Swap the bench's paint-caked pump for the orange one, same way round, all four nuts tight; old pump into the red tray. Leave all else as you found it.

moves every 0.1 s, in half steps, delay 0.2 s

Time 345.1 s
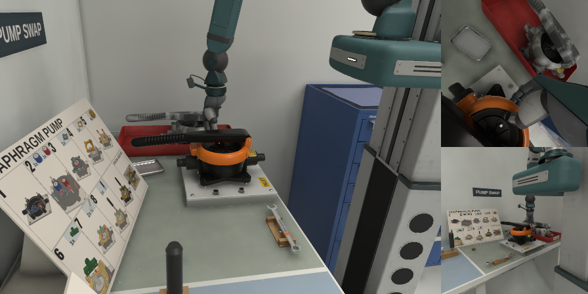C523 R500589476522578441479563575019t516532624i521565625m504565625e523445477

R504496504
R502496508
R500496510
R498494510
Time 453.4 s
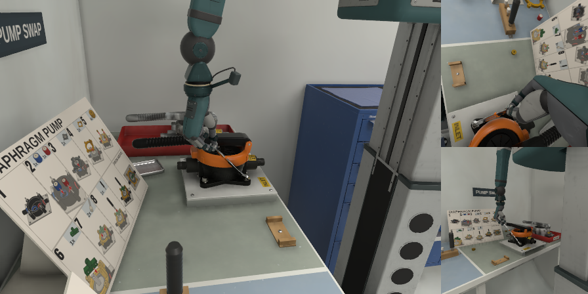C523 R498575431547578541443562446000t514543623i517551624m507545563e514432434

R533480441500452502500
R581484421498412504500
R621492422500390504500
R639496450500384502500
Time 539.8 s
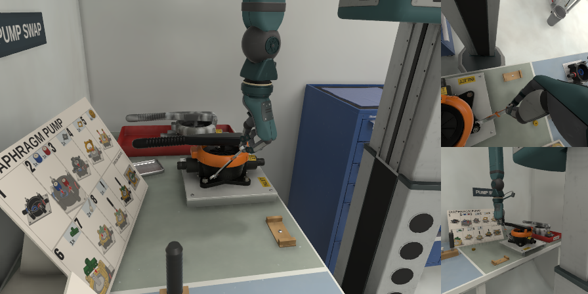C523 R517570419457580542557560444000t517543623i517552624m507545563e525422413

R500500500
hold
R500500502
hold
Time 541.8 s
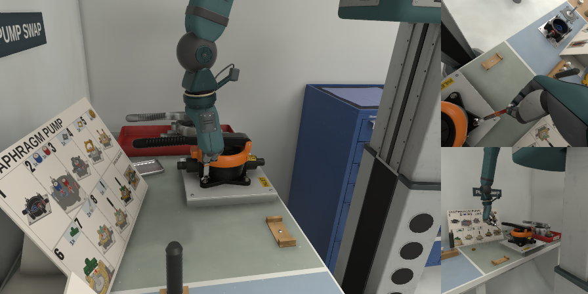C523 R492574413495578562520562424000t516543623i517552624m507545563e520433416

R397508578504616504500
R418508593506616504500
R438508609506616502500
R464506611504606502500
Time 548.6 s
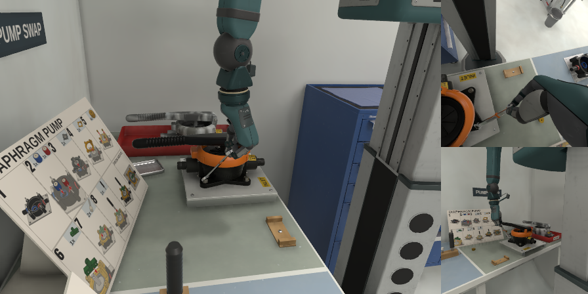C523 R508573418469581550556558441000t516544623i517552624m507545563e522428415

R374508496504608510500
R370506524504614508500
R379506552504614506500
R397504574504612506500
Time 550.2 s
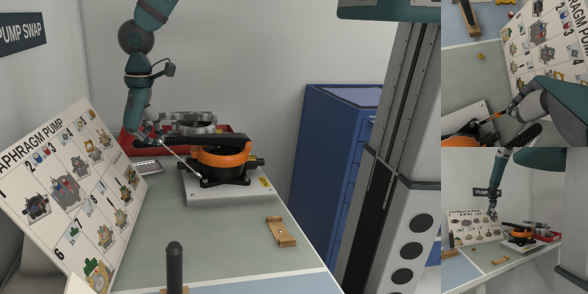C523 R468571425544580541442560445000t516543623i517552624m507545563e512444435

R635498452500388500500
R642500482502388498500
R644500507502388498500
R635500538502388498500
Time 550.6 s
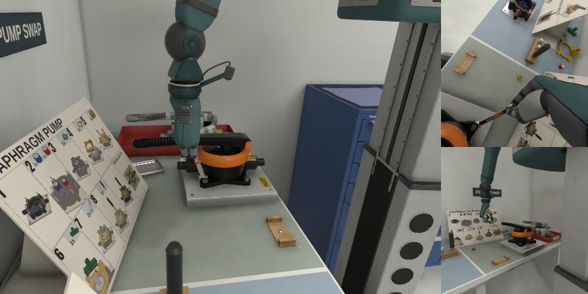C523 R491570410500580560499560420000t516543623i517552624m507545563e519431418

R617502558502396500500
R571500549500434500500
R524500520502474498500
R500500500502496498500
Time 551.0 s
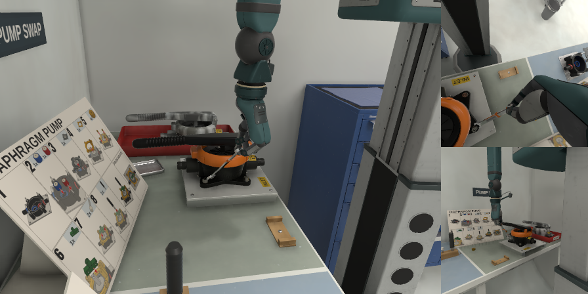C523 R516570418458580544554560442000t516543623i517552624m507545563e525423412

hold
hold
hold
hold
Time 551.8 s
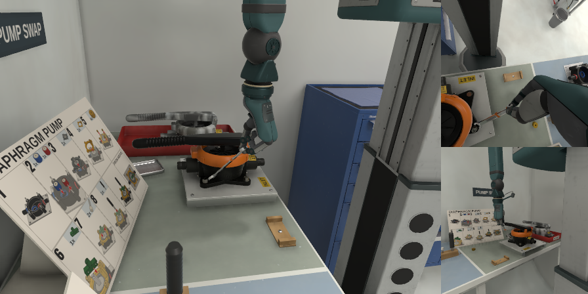C523 R517570418457580542558560445000t516543623i517552624m507545563e525423412

R460506503510498482500
R460512505508500486500
R478516506
R484512498502510500500
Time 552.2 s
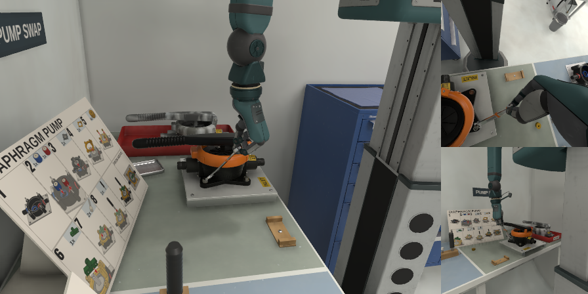C523 R512571419463581545563558447000t516543623i517552624m507545563e524425414

R478506486502524502500t504527486
R445510471504550504500
R413512464504576506500
R387514472504598510500
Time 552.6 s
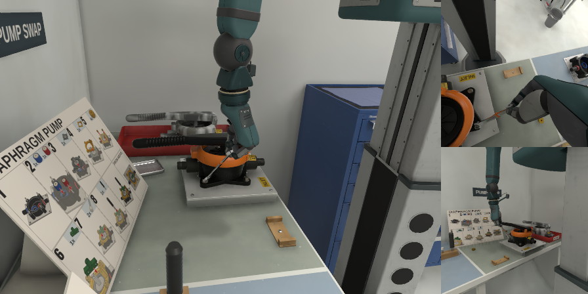C523 R509573418467581549559558443000t516543623i517552624m507545563e522428415

R372512496504610510500
R368510526504616508500
R381508554504616508500
R397506578504616506500
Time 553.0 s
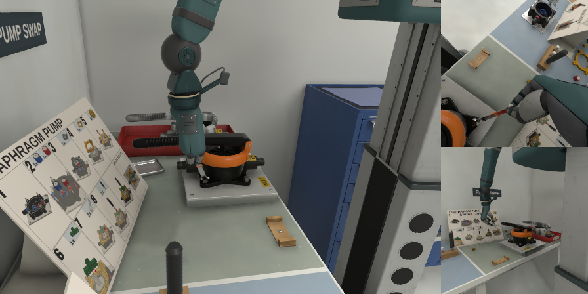C523 R486575413506578562503562422000t516543623i517552624m507545563e518437418

R416506597504616504500
R438508613504616502500
R464506613504606502500
R485502572502566502500
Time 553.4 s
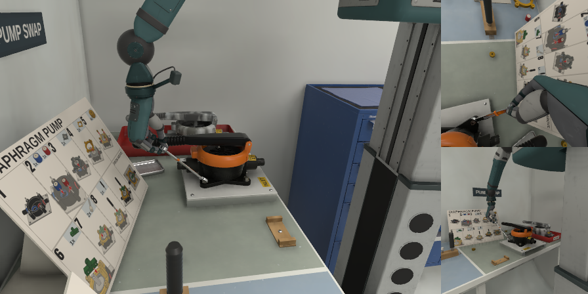C523 R468575426545577545450564442000t516543623i517552624m507545563e512449433

R498498520502520502500
R496488490
R490480478500490500500
R507474434498454506500
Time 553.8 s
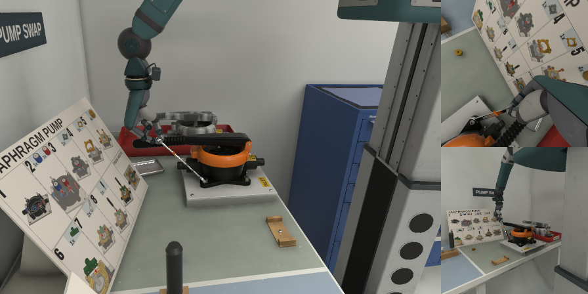C523 R463575439561577520428564473000t516543623i517552624m507545563e510451445

R546478387498412510500
R582484371498390508500
R604492388500388502500
R623496420500388500500
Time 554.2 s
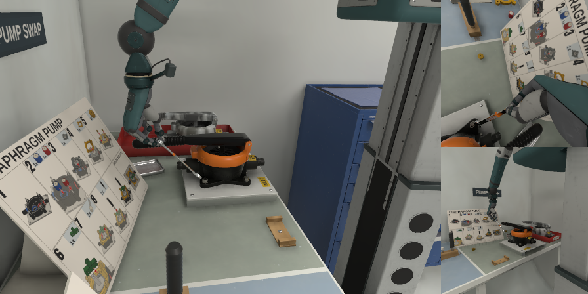C523 R468571424544580541442560445000t517543623i517552624m507545563e512444435

R633498452500388498500
R642500480502388498500
R644502507502388500500
R637502538502388500500
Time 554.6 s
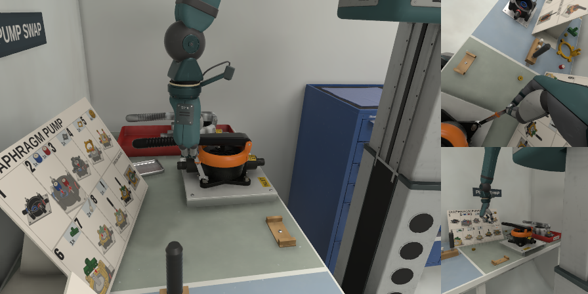C523 R491570410500580560500560420000t517543623i517552624m507545563e519431418

R615500558502396498500
R569500545502434498500
R524500520502474498500
hold
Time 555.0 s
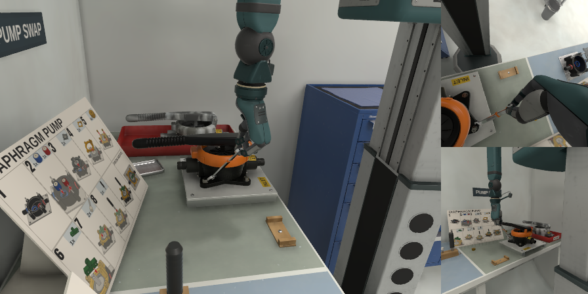C523 R516570417459580544555560442000t517543623i517552624m507545563e525423412

hold
R478502502506500490500
R458506503510500482500
R460512507508500486500
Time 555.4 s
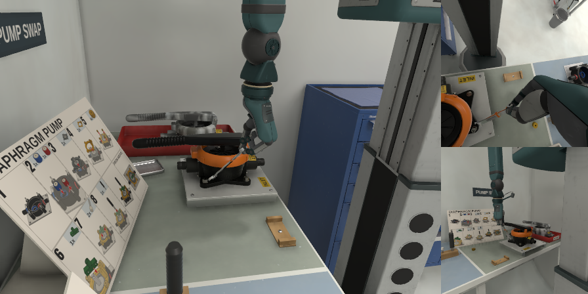C523 R517571418457580542558560445000t517543623i517552624m507545563e525423412

R478516506
R484512498502510500500
R476506486502524502500
R445510471504550504500
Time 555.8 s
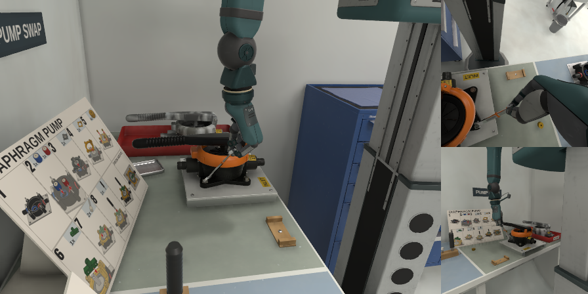C523 R510573419464582545563557447000t516543623i517552624m507545563e522427415

R415512463504576508500
R388514474504598510500
R374510500502610510500
R374508528502614510500
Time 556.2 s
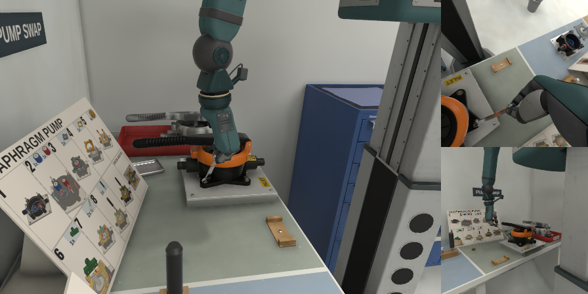C523 R498574413483579559536560429000t516543623i517552624m507545563e521431414

R383506556502616508500
R395510578504618504500
R414510596504616502500
R438508611504616502500
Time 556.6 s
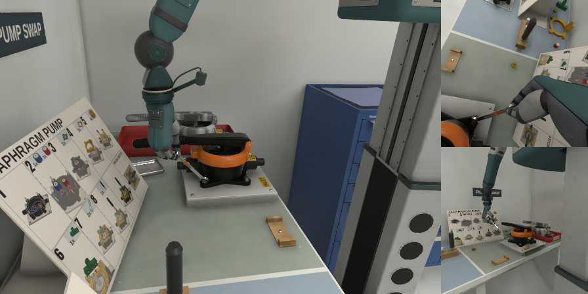C523 R475575419529578556470563428000t516543623i517552624m507545563e515442425

R464506615504608502500
R487502574502566502500
R498498524
R494490492500500500500
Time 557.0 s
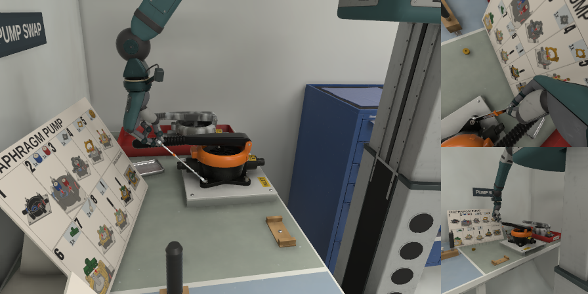C523 R463576439560577522429564471000t516543623i517552624m507545563e510451442

R492480476500490502500
R509474430498452506500
R544478385498412508500
R578484371498392506500
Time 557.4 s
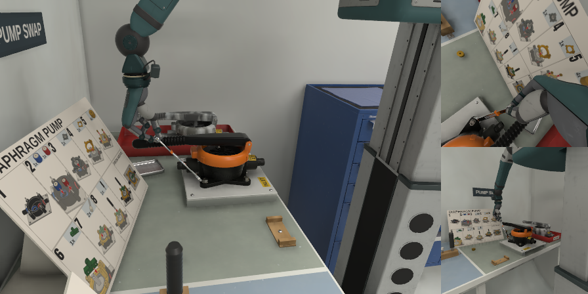C523 R462573437559578524429563469000t517543623i517552624m507545563e510450444

R602492386500388502500
R621498420500388500500
R637500452500386500500
R642500478502388498500
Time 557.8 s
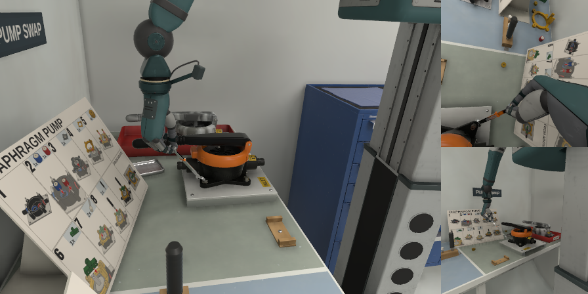C523 R478571414524580555468560427000t517543623i517552624m507545563e515438426

R642500508502388498500
R635502538502388500500
R617502558502396500500
R569498545502434498500
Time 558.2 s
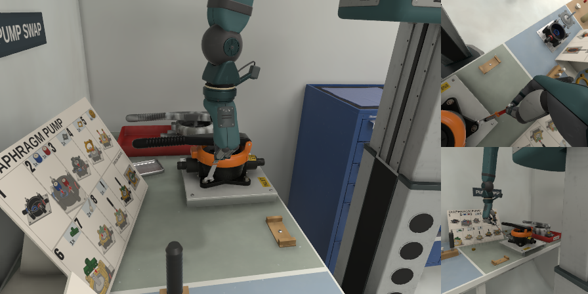C523 R505571411476580555532560427000t517543623i517552624m507545563e523427413

R524498520502474498500
hold
hold
hold
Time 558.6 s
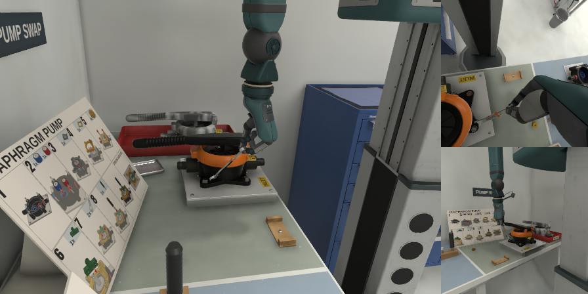C523 R517570418456580541558560445000t517543623i517552624m507545563e525423412

hold
R478502502506498490500
R458504505510496482500
R460510509
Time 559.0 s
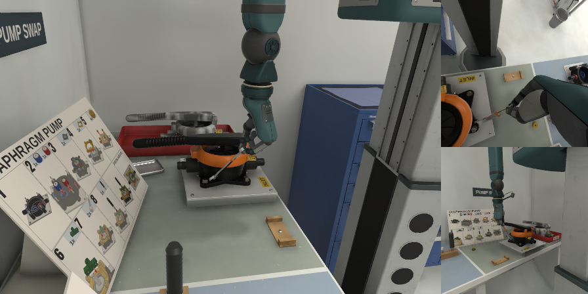C523 R516571418457580542558560445000t517543623i517552624m507545563e525423412

R474512508502500494500
R484512498502510500500
R480506486502522502500
R451510469504550506500
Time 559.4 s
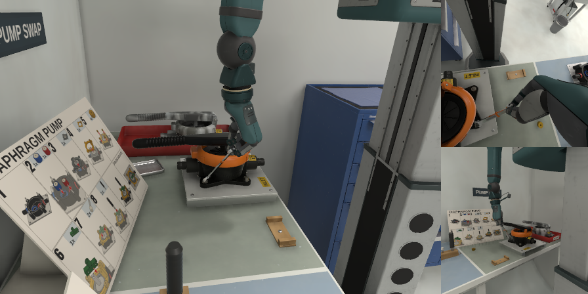C523 R509573420464582545564557448000t517543623i517552624m507545563e522427415

R419510463504576508500
R392510474504598510500
R374508498502610510500
R372506526502614508500
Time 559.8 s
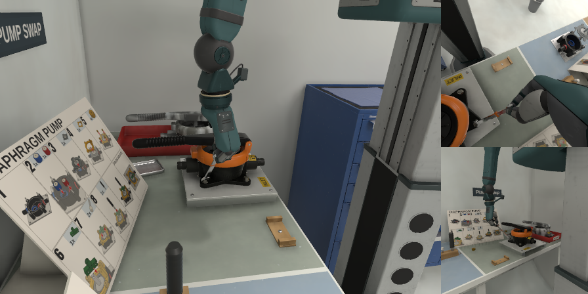C523 R498574414482579558536560429000t517543623i517552624m507545563e521431415

R383504554502614506500
R397506574504614504500
R416506593504616504500
R440504607504614504500
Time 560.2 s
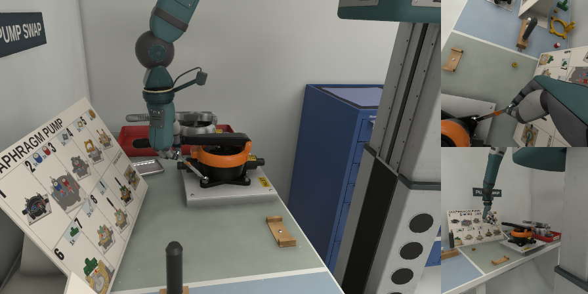C523 R475575420528578556471563428000t517543623i517552624m507545563e515442425

R462504611504606502500
R483500572502566502500
R494496524500520502500
R492486492
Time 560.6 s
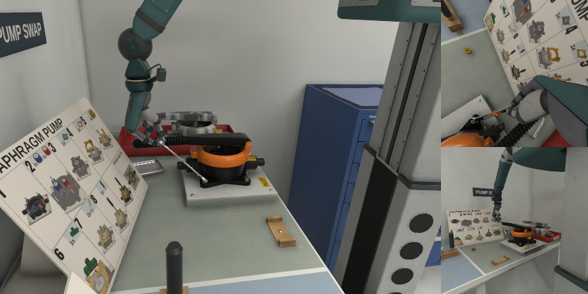C523 R464576439560577522429564471000t517543623i517552624m507545563e510450442

R490478476500488502500
R509476432500452506500
R544478389498412508500
R576484375498392506500
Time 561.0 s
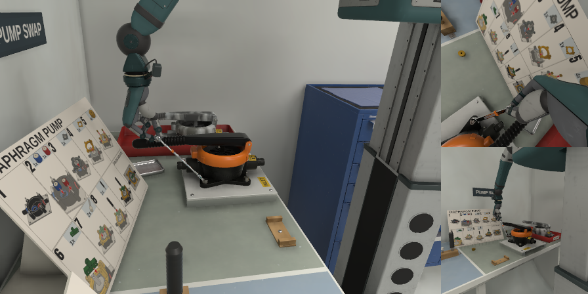C523 R463573438559577523428563471000t517543623i517552624m507545563e510449444

R600492390500388502500
R621500418502386500500
R631502450502388498500
R640500480502388498500
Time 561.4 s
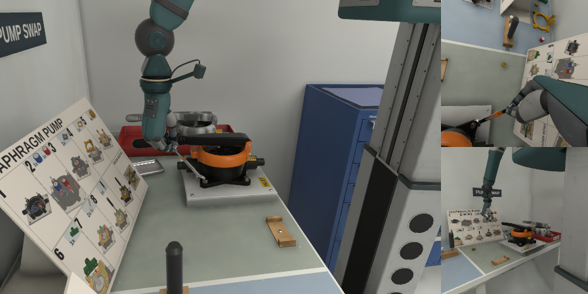C523 R475570417528580553462560430000t517543623i517552624m507545563e515437426

R642500508502388500500
R637500536502388500500
R615498556502396498500
R569498547502432498500
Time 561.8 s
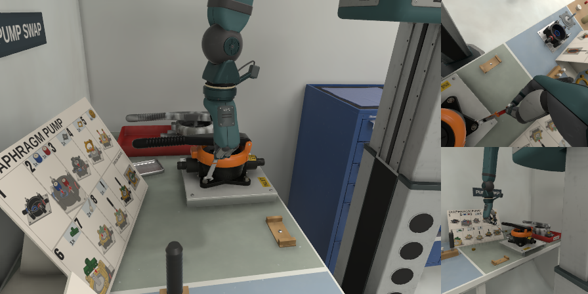C523 R505570412475580555532560427000t517543623i517552624m507545563e523426414

hold
hold
hold
hold
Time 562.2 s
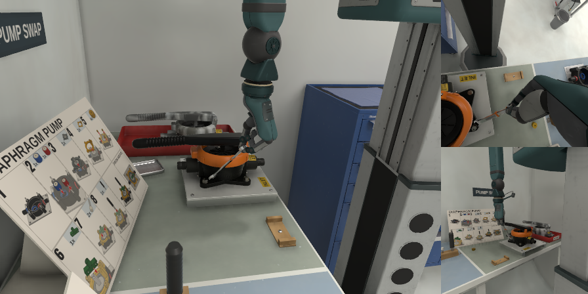C523 R516570419456580541559560446000t517543623i517552624m507545563e525423413

hold
R478504500506500490500
R460508503510500482500
R462514505508500486500
